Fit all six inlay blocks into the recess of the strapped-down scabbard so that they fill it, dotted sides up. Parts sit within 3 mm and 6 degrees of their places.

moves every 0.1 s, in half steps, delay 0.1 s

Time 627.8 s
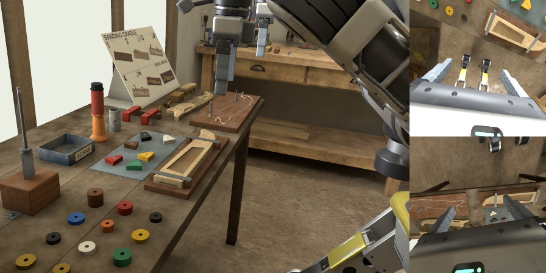C522 R539538506500600500482500402110e607493529 L509542422500600500519500598110e526498353

hold
B500500503
B500500511
B500500523
L499500498 B500500535
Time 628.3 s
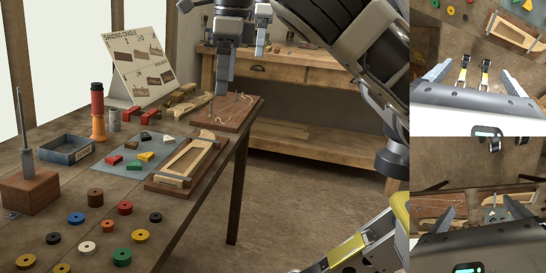C522 R537538505500600500484500401110e605493529 L509542420500600500517500599110e526498352

R499500498 B500500546
B500500555
R497500499 B500500563
B500500570
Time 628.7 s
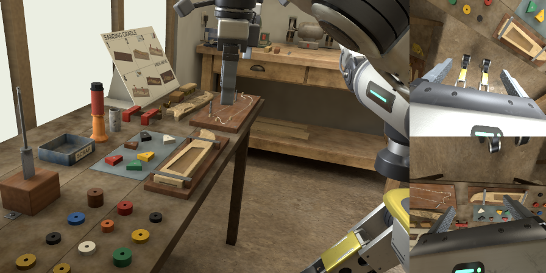C522 R524538493500600500498500400110e590493527 L509542405500600500502500600110e535499341

R499500498 L501500497 B500500575
B500500578
B500500580
B500500580
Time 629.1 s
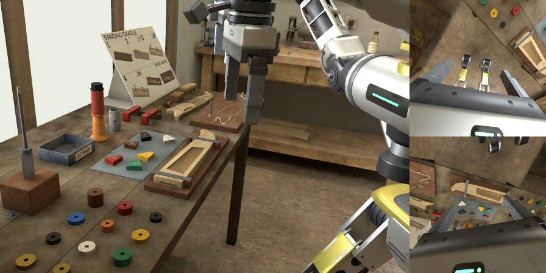C522 R510538475500600500517500402110e566492520 L513542386500600500483500599110e553499327

B500500578
B500500574
B500500569
B500500562
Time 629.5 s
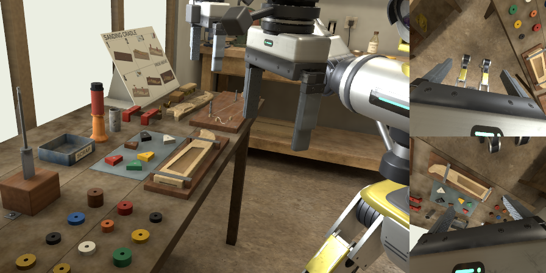C522 R498538448500600500542500409110e543492507 L523542362500600500459500591110e574499316

L498500501 B500500554
B500500544
B500500533
R499500503 L501500502 B500500522
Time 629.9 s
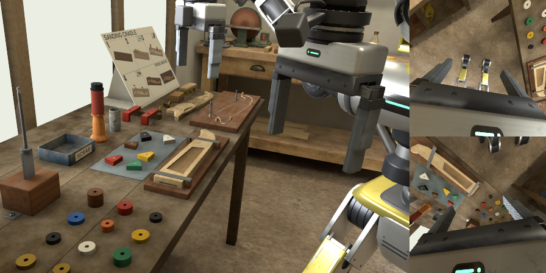C522 R494538431500600500555500417110e529492495 L532542350500600500445500584110e591499312

B500500510
R501500504 L499500503
R501500502
hold
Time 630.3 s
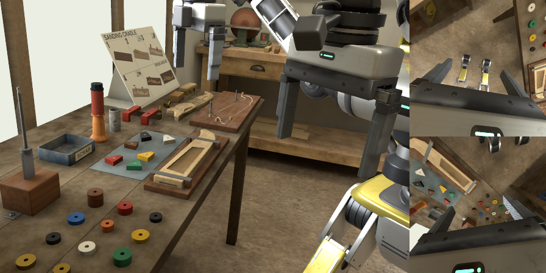C522 R494538428500600500557500418110e526493492 L533542348500600500443500582110e595499311

hold
hold
hold
R497506503500510500500
R494512506500522500494
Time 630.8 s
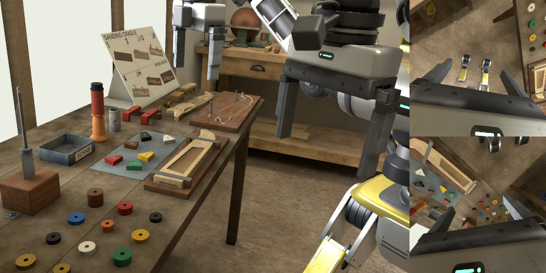C522 R494538428500600500557500418110e526493492 L533542348500600500443500582110e594499311

R487524511500540500500
R481536517500558500494
R474544522500576500500
R471548525500586500495
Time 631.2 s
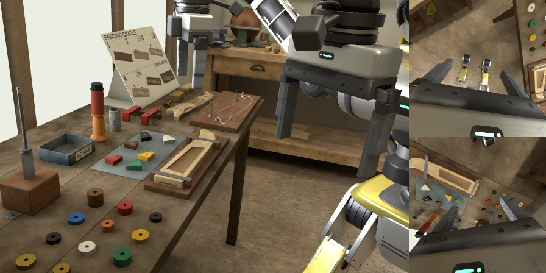C522 R491544431500600500526500403098e526493493 L533542348500600500443500582110e594499311

R471552525500590500500
R471554527500590500494
R469552528500590500500
R471552525500590500494e502492495
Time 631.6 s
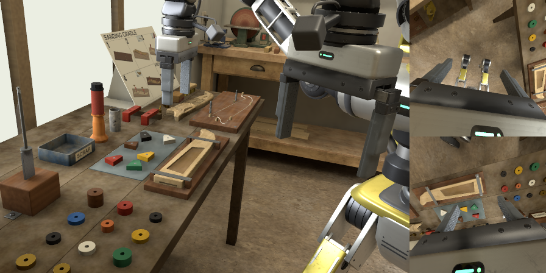C522 R484555436500600500461500408087e526494495 L533542348500600500443500582110e594499311

R471552525501590502500
R471550527501590502494
R469552528500592500500
R469552526500592500494
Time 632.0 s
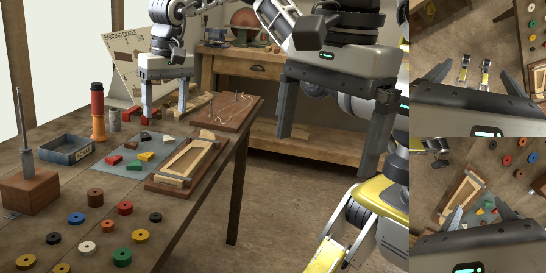C522 R478566442500600500412500452075e526493493 L533542348500600500443500582110e594498311

R469552526500590500500
R471552527501590502495e487492475
R471552527501590502500
R471550525500590500494e478512486
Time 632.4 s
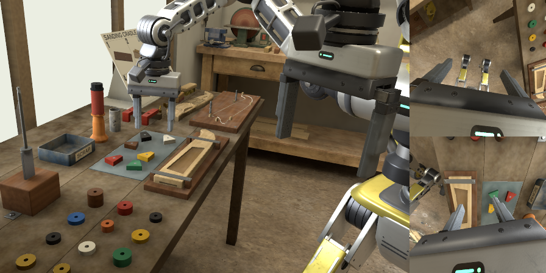C522 R472576447500600500400500509064e523492489 L533542348500600500443500582110e594498311

R469552526500590500500e474520492
R469554528500590500494e475514483
R471552527501590502500
R471550525501590502495
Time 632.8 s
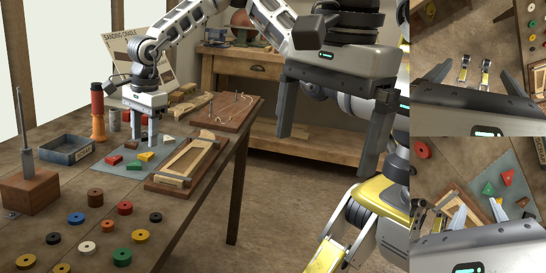C522 R465588453500600500433500574052e518495485 L533542348500600500443500582110e594498311

R474546522500582500500
R477540521500570500500
R484526514500548500500
R490514508500528500500
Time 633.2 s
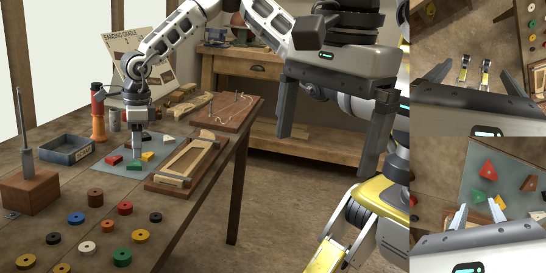C522 R460598458500600500483500599047e512498480 L533542348500600500443500582110e594499311

R495506504501514502500
R499504503
hold
R500500500500500500500
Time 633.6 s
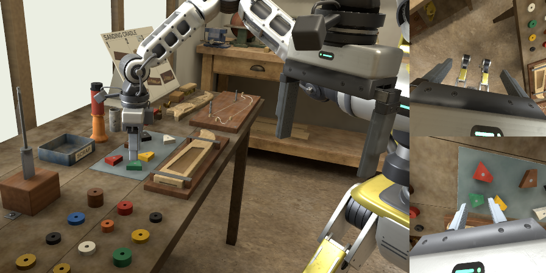C522 R459599459500600500492500600047e511499479 L533542348500600500443500582110e594499311

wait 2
R497510499
R497522499
R497526499
R498520501
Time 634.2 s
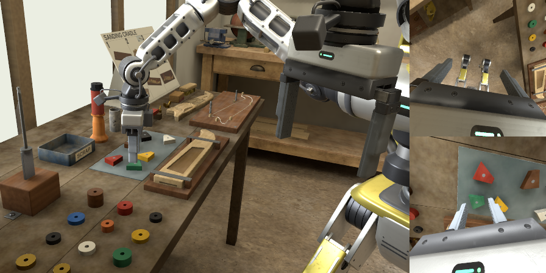C522 R458601459500600500492500600047e510500478 L533542348500600500443500582110e594499311

R500518500
R500516500
R500512500
R500504500
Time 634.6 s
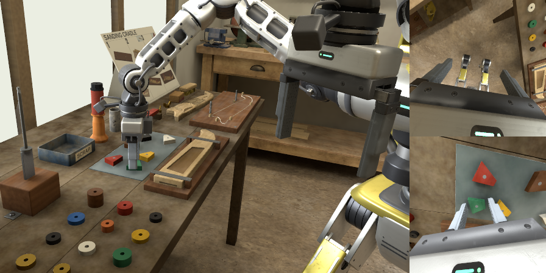C522 R458605458500600500492500600047e508502478 L533542348500600500443500582110e594499311

hold
R500498500499500498460
R500500500499500498460
R500502500500500500466
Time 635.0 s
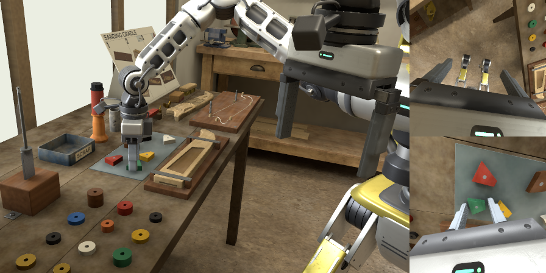C522 R458606458500600500492500600034e508503478 L533542348500600500443500582110e594499311

hold
hold
hold
R500476500
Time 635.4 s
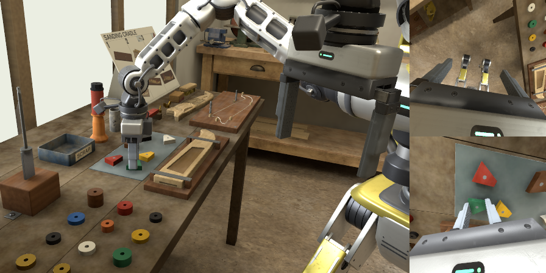C522 R458606458500600500492500600034e508503478 L533542348500600500443500582110e594499311

R503452501500498500500
R519442506500484500500
R543452515500464500500
R575466527500434500500
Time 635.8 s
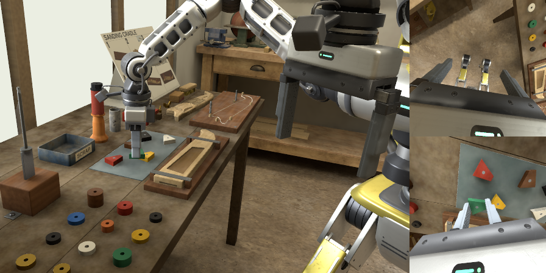C522 R461597459500600500484500599034e512498480 L533542348500600500443500582110e594499311

R604482536500410500500e576470567
R617496540501400497500e582476567
R617504540501400497500e582484558
R600508533499414498500
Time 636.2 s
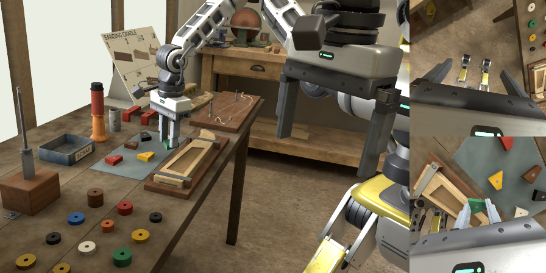C522 R479593466499600500435500576034e528492493 L533542348500600500443500582110e594499311

R577508526499434498500
R548506517502458499500
R525504510502478499500
R510502503
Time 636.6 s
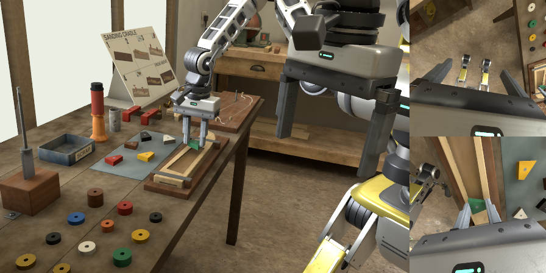C522 R496595472500600500406500534034e540490501 L533542348500600500443500582110e594499311

R503500501
hold
R500500500500500500500
R500502500
R501508502
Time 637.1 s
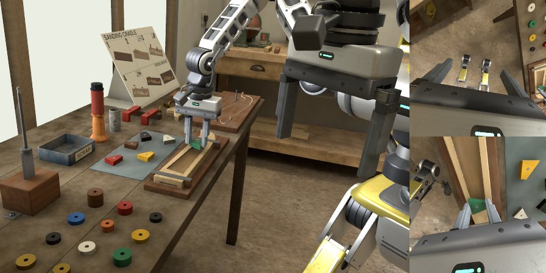C522 R497595472500600500405500532034e541490501 L533542348500600500443500582110e594499311

R499512503
R499514503500498500500
R501514504
R502510506500500500500
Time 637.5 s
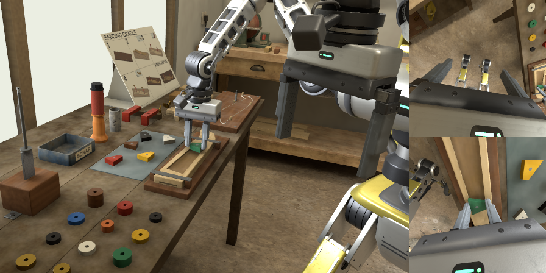C522 R497597473500600500405500531034e539491501 L533542348500600500443500582110e594499311

R502506506
R501504504
R501504502
hold
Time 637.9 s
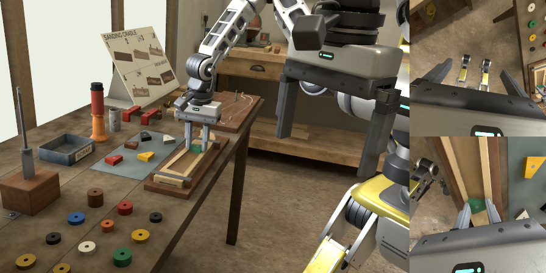C522 R497599474500600500405500531034e539491501 L533542348500600500443500582110e594499311

hold
R500502500500500500510
hold
hold
hold
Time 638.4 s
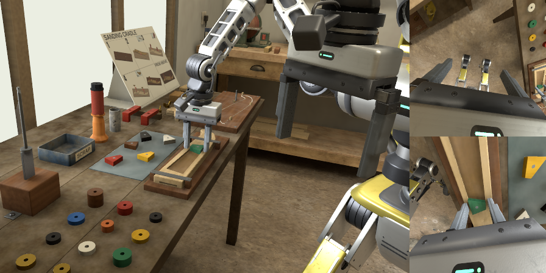C522 R497599474500600500405500531044e539492501 L533542348500600500443500582110e594499311

R500496500
R500486500
R498476501500502500504
R492476503500514500500
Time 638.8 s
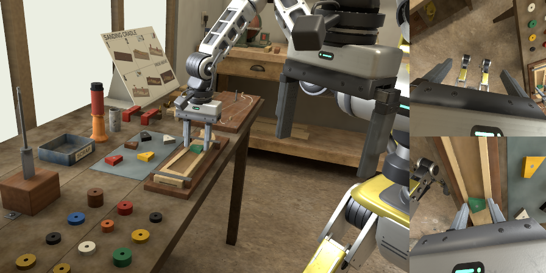C522 R497597474500600500405500531045e539491501 L533542348500600500443500582110e594499311

R481484507500532500500
R468494511500558500500
R455500516500578500500
R447500518500592500500e463496473
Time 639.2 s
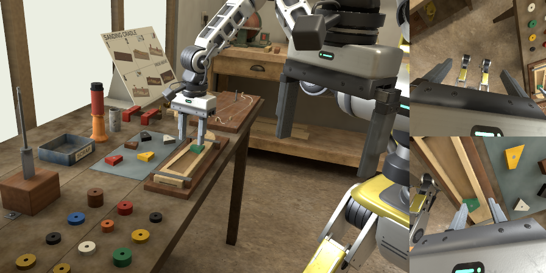C522 R492594476500600500419500559048e540490500 L533542348500600500443500582110e594499311

R443500520500598500500e461496467
R443500520500600500500
R444500522500600500500
R444500522502602499500
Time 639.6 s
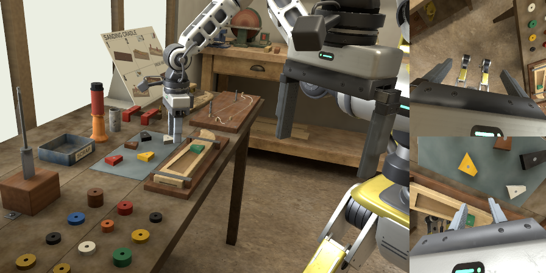C522 R481594480500600500478501598048e532490494 L533542348500600500443500582110e594499311

R443500520502602499500
R443500520501600502500
R444500522501600502500
R444500522500600500500
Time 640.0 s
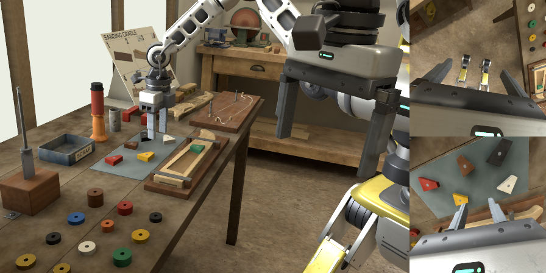C522 R469594484500600500550500586048e523491488 L533542348500600500443500582110e594499311

R443500520502600499500
R445508519502596499500
R450516520501590502500
R459526516501574502500
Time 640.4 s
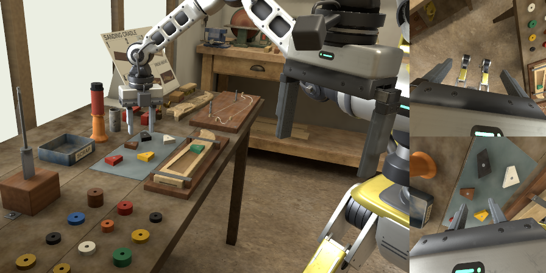C522 R457595488501600500595499532048e514496480 L533542348500600500443500582110e594499311

R468528511501556502500
R479520507500536500500
R489510504500520500500
R496504501
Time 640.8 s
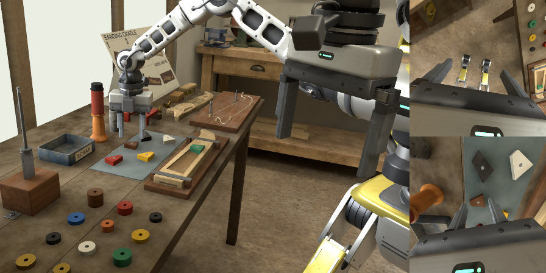C522 R451600490500600500600500495048e508503477 L533542348500600500443500582110e594499311

hold
hold
R501514502
R501526502
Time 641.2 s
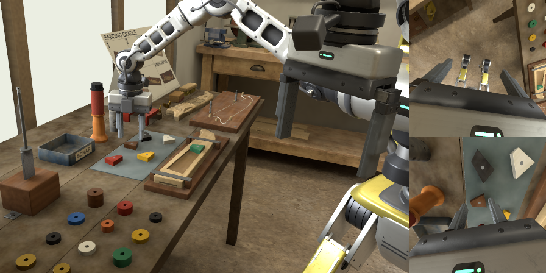C522 R450601490500600500600500494048e507503477 L533542348500600500443500582110e594499311

R501528502
R500518500
R500510500
hold
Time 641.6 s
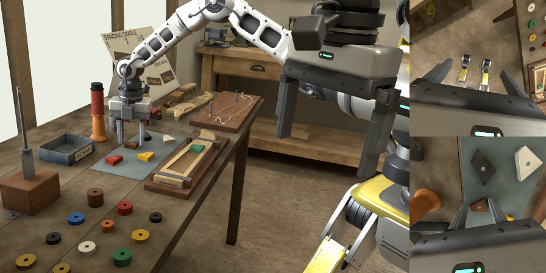C522 R451606490500600500600500494048e506506477 L533542348500600500443500582110e594499311

R500500500
R500500500500500500460
R500500500500500500460
R500500500500500500490
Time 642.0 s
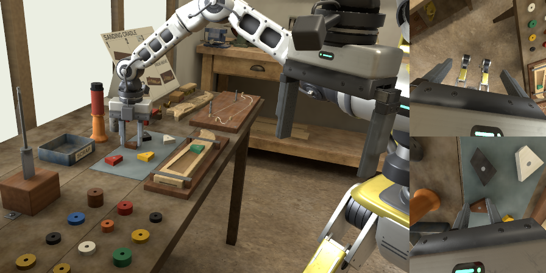C522 R451606490500600500600500494036e506506477 L533542348500600500443500582110e594499311

R500500500500500500490
R500500500500500500490
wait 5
R500476500
R502452499500498500500
R509442495500486500500
R518452490500470500500
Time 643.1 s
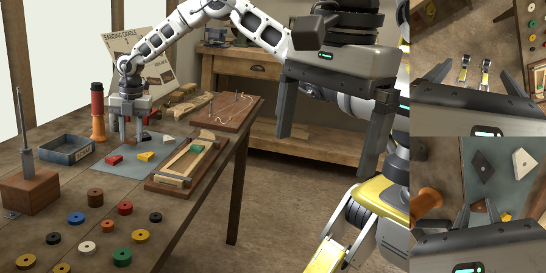C522 R451601490500600500600500494036e507503477 L533542348500600500443500582110e594499311

R530468483500444500500e535466522
R541482477500422500500e538470531
R550492472500410500500
R551498470500404500500
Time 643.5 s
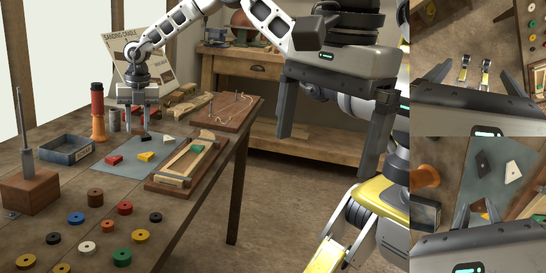C522 R457594487500600500595500532036e515496481 L533542348500600500443500582110e594499311

R553500469499402498500
R553500469499402498500
R553500469500402500500
R553500469500402500500
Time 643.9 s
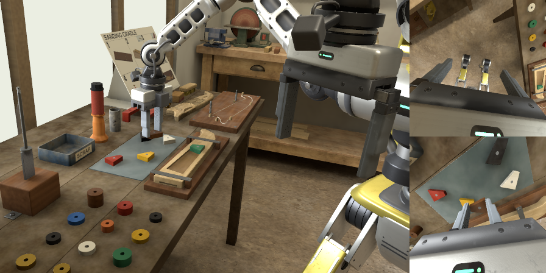C522 R468593481500600500551500586036e522492487 L533542348500600500443500582110e594499311

R553500471500404500500
R553500471499404498500
R553500471499402498500
R553502471499402498500
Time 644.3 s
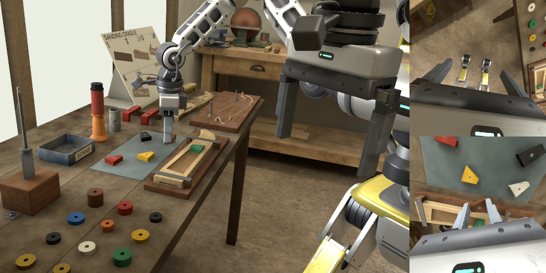C522 R479593475500600500481500598036e530490493 L533542348500600500443500582110e594499311

R552502472500406500500
R546504474500414500500
R539506478499428498500
R530508483499446498500e505504509
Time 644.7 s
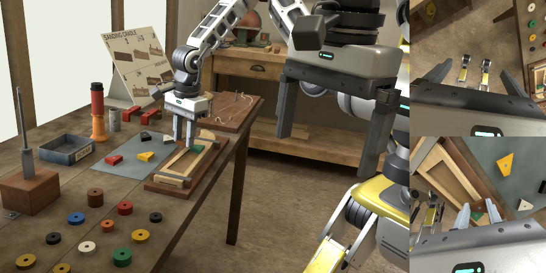C522 R490594469499600501423499564036e535491498 L533542348500600500443500582110e594499311

R519506489498466501500e503500503
R509504495500482500500
R503502497500492500500
hold
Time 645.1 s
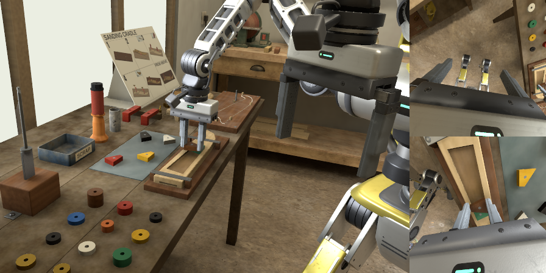C522 R494595466500600500408500540036e536491500 L533542348500600500443500582110e594498311

hold
hold
R501506502
R501512502
R501516502
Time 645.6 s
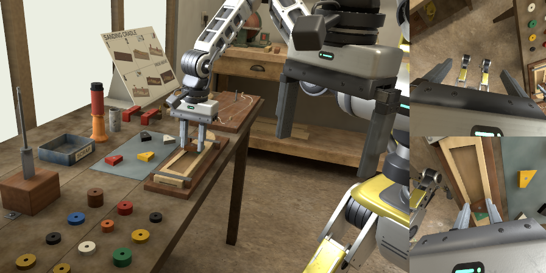C522 R495595466500600500408500538036e536492500 L533542348500600500443500582110e594498311

R501514502
R501510504
R502506506
R501504504
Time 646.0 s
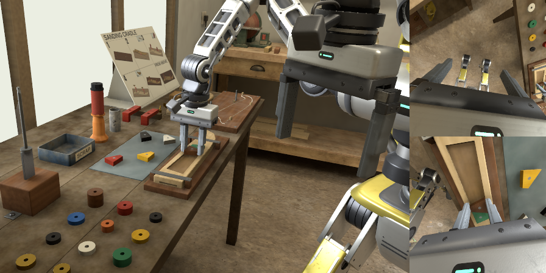C522 R495598466500600500408500538036e534493500 L533542348500600500443500582110e594498311

hold
R500502500
hold
hold
hold
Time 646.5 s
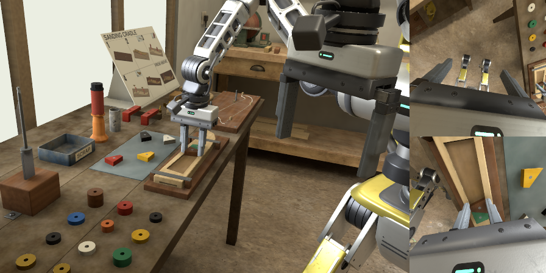C522 R495599467500600500408500538036e534493500 L533542348500600500443500582110e594498311

R500500500500500500510
hold
hold
hold
R500492500
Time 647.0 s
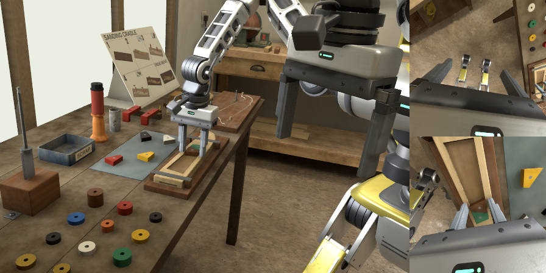C522 R495599467500600500408500538046e534493500 L533542348500600500443500582110e594498311

R500478500
R496474501500508500504
R486480503500522500500
R472488505500542500500
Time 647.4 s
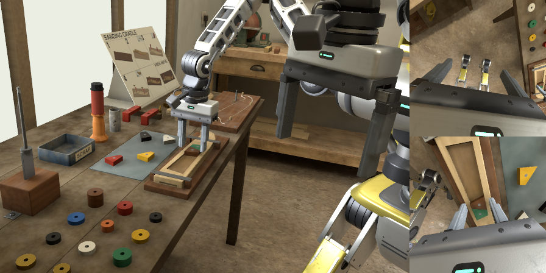C522 R494595467500600500409500542050e536492500 L533542348500600500443500582110e594498311

R458496508499568498500
R447500512500586500500
R443502511500594500500e465496468
R441500512500598500500e463496462
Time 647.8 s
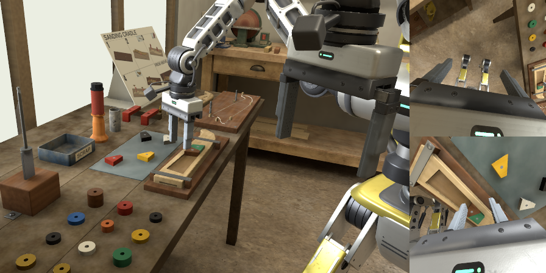C522 R486594469500600500435500576050e532491497 L533542348500600500443500582110e594498311

R439500513500598500500
R439504513501596502500
R443512511501592502500
R451520511500582500500
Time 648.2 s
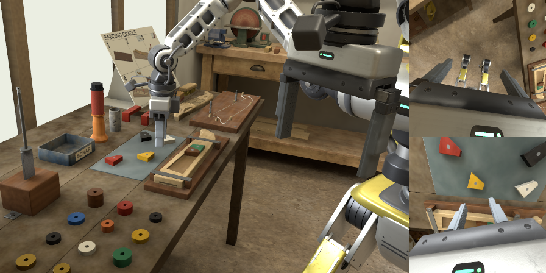C522 R472595472500600500510500600050e524491489 L533542348500600500443500582110e594498311

R461528509500566500500
R475526507500544500500
R484516503500526500500
R492506501501512502500
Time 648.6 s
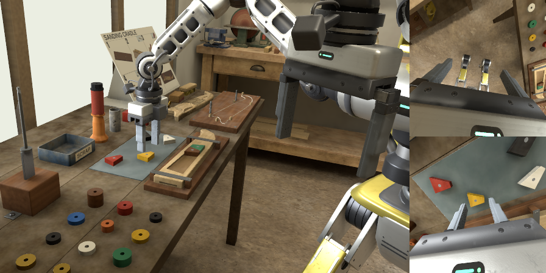C522 R465600473500600499550500586050e517495484 L533542348500600500443500582110e594498311

hold
hold
hold
R500514500
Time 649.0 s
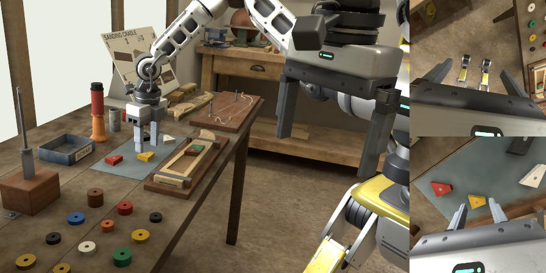C522 R464600473500600500553500585050e516496483 L533542348500600500443500582110e594499311

R500526500
R500526500499500498500
R500518500
R502510499
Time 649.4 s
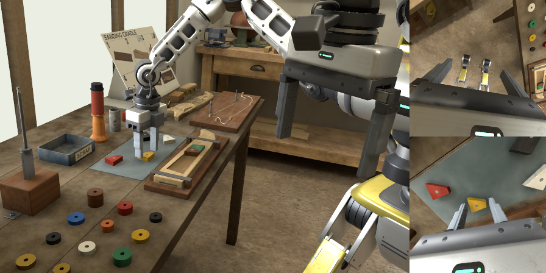C522 R464604473500600500553500585050e514498483 L533542348500600500443500582110e594499311

R500504500
hold
R500500500500500500460
R500500500500500500460
R500502500500500500460
